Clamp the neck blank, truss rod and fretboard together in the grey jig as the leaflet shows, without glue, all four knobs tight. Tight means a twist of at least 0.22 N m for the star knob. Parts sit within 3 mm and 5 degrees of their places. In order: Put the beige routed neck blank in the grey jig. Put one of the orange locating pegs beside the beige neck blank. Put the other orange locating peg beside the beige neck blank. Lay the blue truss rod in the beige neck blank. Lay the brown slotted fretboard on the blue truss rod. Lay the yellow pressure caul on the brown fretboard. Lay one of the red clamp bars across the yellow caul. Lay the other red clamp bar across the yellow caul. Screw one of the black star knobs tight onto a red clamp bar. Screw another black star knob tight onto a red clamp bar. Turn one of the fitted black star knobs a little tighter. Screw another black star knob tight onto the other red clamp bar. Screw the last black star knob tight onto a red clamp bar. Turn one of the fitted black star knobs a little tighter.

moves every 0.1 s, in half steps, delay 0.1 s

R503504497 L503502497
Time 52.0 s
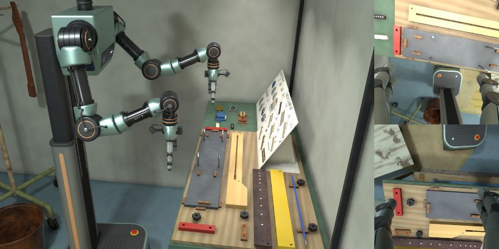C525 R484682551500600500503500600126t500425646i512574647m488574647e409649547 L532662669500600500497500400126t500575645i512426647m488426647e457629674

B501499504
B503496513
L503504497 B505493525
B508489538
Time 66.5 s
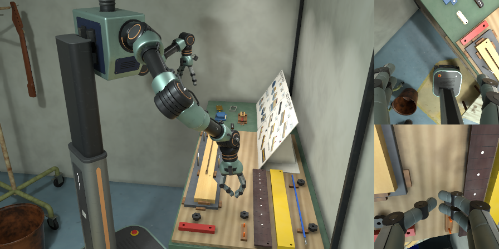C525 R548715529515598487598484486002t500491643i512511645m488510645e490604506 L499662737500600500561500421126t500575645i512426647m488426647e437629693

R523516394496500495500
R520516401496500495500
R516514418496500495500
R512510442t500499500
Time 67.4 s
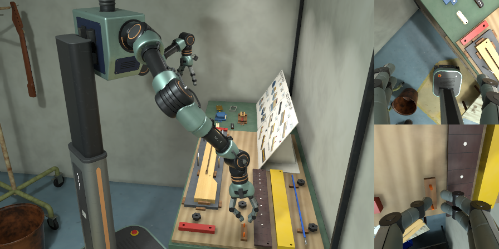C525 R553719504518597485597480486012t500484645i512514647m488514647e490604506 L499662737500600500561500421126t500575645i512426647m488426647e437629693

hold
R496514501
R493526501
R494532502
R496534501
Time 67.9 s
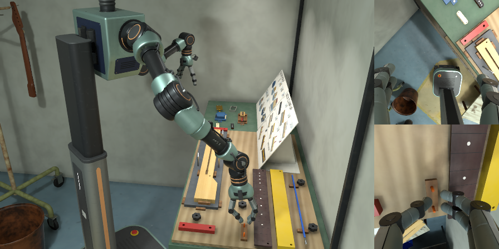C525 R553723504517597485597480486012t500484645i512514647m488514647e487610508 L499662737500600500561500421126t500575645i512426647m488426647e437629693

R498530501
R498522501
R497510500
hold
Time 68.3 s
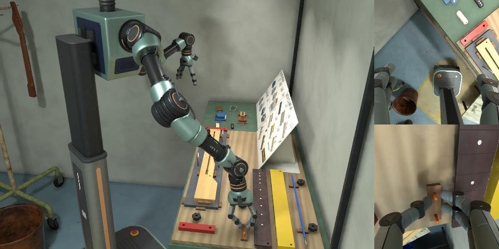C525 R553728504518597485597480487012t500484645i512514647m488514647e486616511 L499662737500600500561500421126t500575645i512426647m488426647e437629693

hold
Rt500504500i500494500m500495500
hold
Rt500504501i500494500m500494500
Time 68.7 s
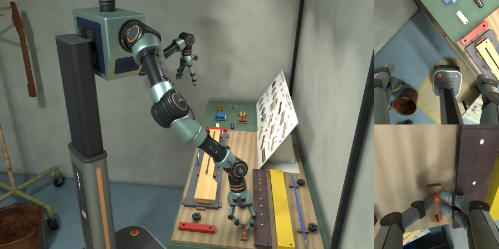C525 R553728504518597485597480487006t500487645i512510647m488511647e486616511 L499662737500600500561500421126t500575645i512426647m488426647e437629693

Rt500504501i500494500m500494500
Rt500499500m500494500
Rt500503498i500498499m500498499
Rt500506497i500496497m500498498
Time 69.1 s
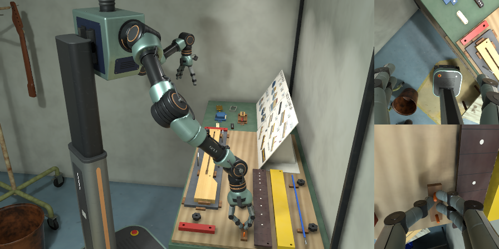C525 R553728504518597485597480487001t500487646i512507647m488505647e486615511 L499662737500600500561500421126t500575645i512426647m488426647e437629693

Rt500507497i500496497
R498496501
R500488500
R500476500
